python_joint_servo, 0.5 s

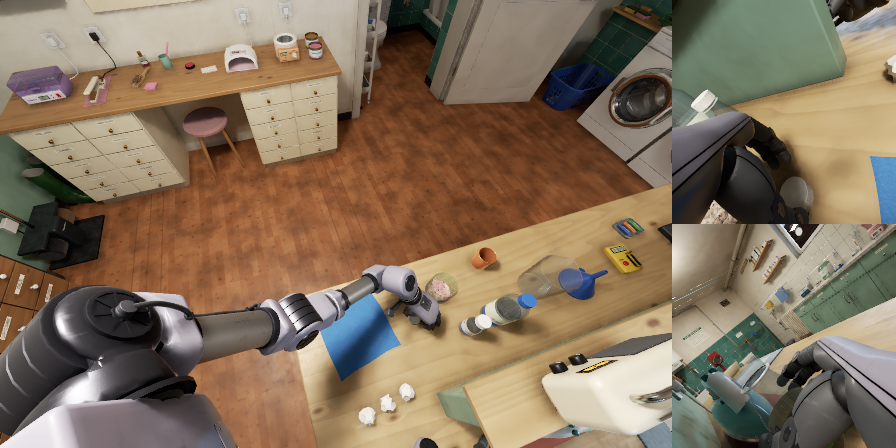R joints -11 -3 73 65 45 26, 424 -338 66, 98 -6 -17, -5 -100 5, 53, tips 15 13 125, 24 80 126, 5 81 125, -14 81 122, -35 80 110. L joints 24 -6 40 -143 55 92, 515 8 34, 2 -1 -100, -34 94 -2, 51, tips 15 -14 125, 23 -80 125, 5 -81 125, -14 -79 122, -35 -79 109. Torso joints 763. Base. Camera 204 51 921, 34 39 -86, 75 -66 0
right.servo_j([-0.192, -0.052, 1.273, 1.143, 0.789, 0.454])
right.gripper.move(0.053)
right.move_thumb(0.015, 0.013, 0.125)
right.move_index(0.024, 0.080, 0.126)
right.move_middle(0.005, 0.081, 0.125)
right.move_ring(-0.014, 0.081, 0.122)
right.move_little(-0.035, 0.080, 0.110)
left.servo_j([0.428, -0.104, 0.705, -2.500, 0.955, 1.614])
left.gripper.move(0.051)
left.move_thumb(0.015, -0.014, 0.125)
left.move_index(0.023, -0.080, 0.125)
left.move_middle(0.005, -0.081, 0.125)
left.move_ring(-0.014, -0.079, 0.122)
left.move_little(-0.035, -0.079, 0.109)
torso.move(0.763)
base.move(0.000, 0.000, 0.000)

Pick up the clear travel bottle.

right.servo_j([-0.079, -0.044, 1.153, 1.146, 0.794, 0.461])
right.gripper.move(0.048)
right.move_thumb(0.014, 0.015, 0.125)
right.move_index(0.023, 0.078, 0.126)
right.move_middle(0.005, 0.078, 0.125)
right.move_ring(-0.014, 0.079, 0.122)
right.move_little(-0.035, 0.079, 0.109)
left.servo_j([0.501, -0.102, 0.508, -2.459, 0.870, 1.545])
left.gripper.move(0.044)
left.move_thumb(0.015, -0.019, 0.124)
left.move_index(0.023, -0.075, 0.125)
left.move_middle(0.005, -0.078, 0.125)
left.move_ring(-0.014, -0.077, 0.122)
left.move_little(-0.034, -0.078, 0.109)
